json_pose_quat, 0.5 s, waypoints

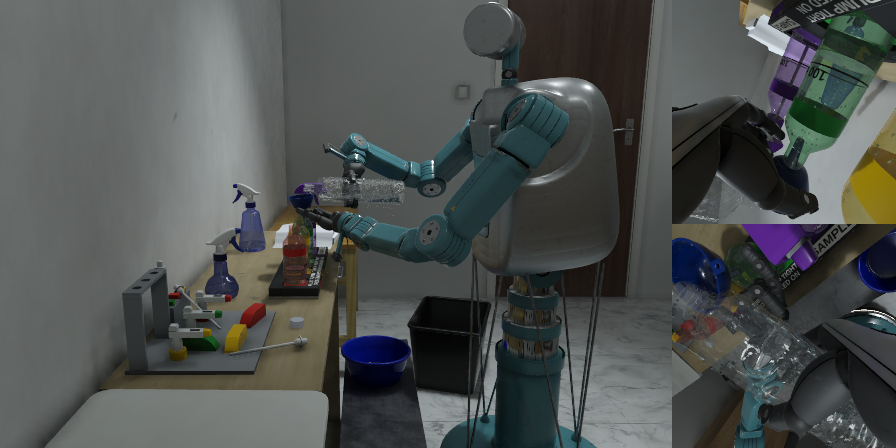R 466 -132 972, -12 99 0, 6 1 -100, 40, tips 14 16 123, 21 76 125, 4 67 128. L 596 -125 920, 93 -17 34, 12 98 17, 51, tips 15 -2 124, 15 -91 125, 6 -44 74. Base. Camera 401 1464 1225, 7 -98 -21, -100 -7 -2
{"right": {"position": [0.466, -0.132, 0.972], "rotation": [0.707, -0.703, -0.066, 0.021], "gripper": 0.040, "thumb": [0.014, 0.016, 0.123], "index": [0.021, 0.076, 0.125], "middle": [0.004, 0.067, 0.128]}, "left": {"position": [0.596, -0.125, 0.920], "rotation": [0.818, 0.105, 0.565, 0.000], "gripper": 0.051, "thumb": [0.015, -0.002, 0.124], "index": [0.015, -0.091, 0.125], "middle": [0.006, -0.044, 0.074]}, "base": [0.000, 0.000, 0.000]}

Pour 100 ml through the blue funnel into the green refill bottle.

{"right": {"position": [0.466, -0.132, 0.981], "rotation": [0.703, -0.709, -0.035, 0.052], "gripper": 0.025, "thumb": [0.017, 0.040, 0.119], "index": [0.020, 0.066, 0.124], "middle": [0.005, 0.047, 0.121]}, "left": {"thumb": [0.016, -0.002, 0.124]}}
